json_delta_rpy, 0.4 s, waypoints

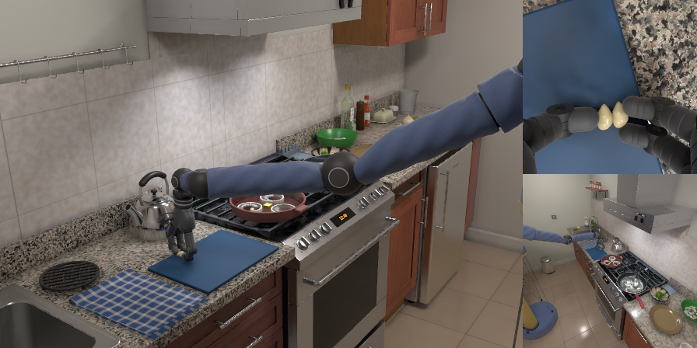R 1005 -653 924, 9 -2 -100, 45 -89 6, 21, tips 0 -22 158, 15 21 160, -15 20 160. Base. Camera 868 1058 1780, -7 -94 -32, -100 8 -3

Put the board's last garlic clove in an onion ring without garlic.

{"arm": {"position": {"x": -1.0, "y": -0.2, "z": 6.0}, "rotation": {"roll": -0.1, "pitch": 0.0, "yaw": 0.0}, "grip": 0.11, "thumb": {"thumb_x": 0.0, "thumb_y": 1.4, "thumb_z": -0.2}, "index": {"index_x": 0.0, "index_y": -1.9, "index_z": 0.2}, "middle": {"middle_x": 0.0, "middle_y": -1.7, "middle_z": 0.2}}, "base": {"forward": 0.2, "left": 0.2, "turn_left": 0.0}}
